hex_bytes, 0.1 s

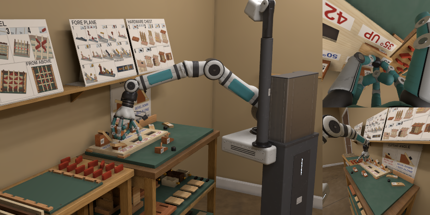R -202 560 1883, -22 95 -24, -73 -32 -61, 20, tips 0 -16 146, 109 -35 131, 11 15 148, -11 16 148, 20 6 93. Base. Camera 1473, 0 22 98, 100 0 0

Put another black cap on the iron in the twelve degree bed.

803800810800800800F6C800800800800800800800800800800800800800800800800800800
